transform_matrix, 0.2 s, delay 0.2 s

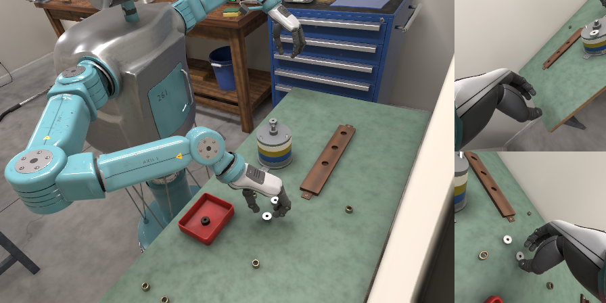R 557 -291 43, 0 0 -100, 99 17 0, 29, tips 15 25 124, 24 69 125, 7 69 125. L 470 230 170, 0 0 -100, -97 25 0, 30, tips 15 -24 125, 23 -70 126, 6 -69 125. Base. Camera 722 -700 606, -38 66 -65, 91 39 -14
right matrix: -0.169 0.986 0.001 0.557 0.986 0.169 0.000 -0.291 0.000 0.001 -1.000 0.043; gripper: 0.029; thumb: 0.015 0.025 0.124; index: 0.024 0.069 0.125; middle: 0.007 0.069 0.125
left matrix: -0.247 -0.969 -0.002 0.470 -0.969 0.247 -0.001 0.230 0.002 0.002 -1.000 0.170; gripper: 0.030; thumb: 0.015 -0.024 0.125; index: 0.023 -0.070 0.126; middle: 0.006 -0.069 0.125
base: 0.000 0.000 0.000

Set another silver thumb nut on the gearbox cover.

right matrix: -0.169 0.986 0.001 0.557 0.986 0.169 0.000 -0.289 0.000 0.001 -1.000 0.025; thumb: 0.015 0.024 0.124; middle: 0.007 0.068 0.125
left index: 0.023 -0.070 0.125; middle: 0.006 -0.070 0.125
